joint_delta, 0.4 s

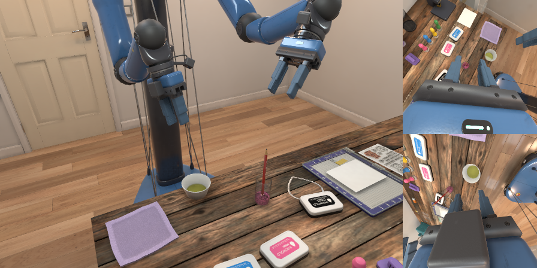R joints -4 20 106 6 -109 73, 581 -153 231, 28 13 -95, -87 -39 -31, 40. L joints -1 50 63 39 -94 120, 737 60 326, 22 -63 -74, -94 -33 0, 40. Torso joints 749. Camera 1212 -363 558, -80 35 -49, 42 91 -4

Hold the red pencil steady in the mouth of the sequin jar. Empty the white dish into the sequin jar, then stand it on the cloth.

R500504504500491501500 L500503505500494504500 T455
